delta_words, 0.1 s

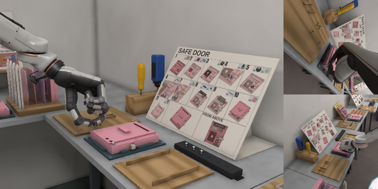R -145 321 867, 29 85 -43, 83 0 55, 0, tips 24 55 154, 26 77 158, 9 62 97, -14 58 86, -31 57 78. Base. Camera 362, 0 25 97, 100 -1 0

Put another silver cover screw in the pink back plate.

R left 4 up 3 away 2 tipaway 0t500502499i500498499m500500500r500500500l500500500 B500500500
